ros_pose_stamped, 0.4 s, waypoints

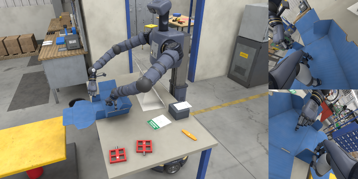R 625 -92 878, 15 -1 -99, 8 100 0, 0, tips 17 43 103, 19 57 106, 6 45 63, -10 41 58, -21 40 52. L 495 54 837, 0 0 -100, -34 94 0, 49, tips 15 -4 125, 15 -93 126, 6 -43 73, -9 -40 64, -21 -39 58. Base. Camera 634 1272 1720, -22 -83 -51, -96 28 -5
right_pose: {position: {x: 0.6250, y: -0.0924, z: 0.8782}, orientation: {x: 0.039, y: 0.996, z: -0.002, w: 0.075}}
right_gripper: {position: 0.0000}
right_thumb: {thumb_x: 0.0167, thumb_y: 0.0427, thumb_z: 0.1029}
right_index: {index_x: 0.0186, index_y: 0.0572, index_z: 0.1065}
right_middle: {middle_x: 0.0064, middle_y: 0.0448, middle_z: 0.0632}
right_ring: {ring_x: -0.0097, ring_y: 0.0407, ring_z: 0.0575}
right_little: {little_x: -0.0212, little_y: 0.0397, little_z: 0.0524}
left_pose: {position: {x: 0.4950, y: 0.0536, z: 0.8371}, orientation: {x: -0.171, y: 0.985, z: 0.002, w: 0.002}}
left_gripper: {position: 0.0488}
left_thumb: {thumb_x: 0.0146, thumb_y: -0.0043, thumb_z: 0.1253}
left_index: {index_x: 0.0149, index_y: -0.0927, index_z: 0.1261}
left_middle: {middle_x: 0.0059, middle_y: -0.0434, middle_z: 0.0725}
left_ring: {ring_x: -0.0095, ring_y: -0.0401, ring_z: 0.0641}
left_little: {little_x: -0.0212, little_y: -0.0394, little_z: 0.0580}
base: {forward: 0.0000, left: 0.0000, turn_left: 0.000}

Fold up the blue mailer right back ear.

right_pose: {position: {x: 0.5878, y: -0.0901, z: 0.8868}, orientation: {x: 0.038, y: 0.994, z: -0.002, w: 0.101}}
right_thumb: {thumb_x: 0.0217, thumb_y: 0.0617, thumb_z: 0.0900}
right_index: {index_x: 0.0236, index_y: 0.0352, index_z: 0.0905}
right_middle: {middle_x: 0.0064, middle_y: 0.0448, middle_z: 0.0622}
right_ring: {ring_x: -0.0097, ring_y: 0.0419, ring_z: 0.0564}
right_little: {little_x: -0.0213, little_y: 0.0406, little_z: 0.0516}
left_pose: {position: {x: 0.4921, y: 0.0586, z: 0.8240}, orientation: {x: -0.171, y: 0.985, z: 0.003, w: 0.000}}
left_gripper: {position: 0.0543}
left_thumb: {thumb_x: 0.0148, thumb_y: 0.0002, thumb_z: 0.1246}
left_index: {index_x: 0.0148, index_y: -0.0941, index_z: 0.1259}
left_middle: {middle_x: 0.0060, middle_y: -0.0435, middle_z: 0.0726}
left_ring: {ring_x: -0.0095, ring_y: -0.0406, ring_z: 0.0637}
left_little: {little_x: -0.0208, little_y: -0.0393, little_z: 0.0573}
